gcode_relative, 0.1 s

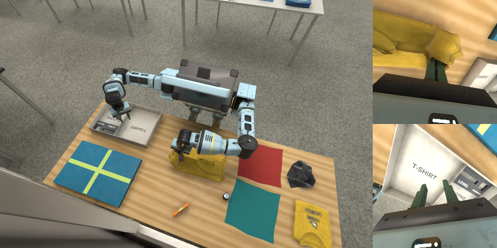R 381 -439 163, 1 1 -100, 71 -71 -1, 40. L 470 -38 114, 0 -19 -98, 3 -98 19, 3. Base. Camera 878 167 1136, -51 -19 -84, -33 95 -2

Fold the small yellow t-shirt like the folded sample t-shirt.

T2 G91 G1 X-0.8 Y8.7 Z9.1 A-0.5 B0.0 C0.0 S0.8
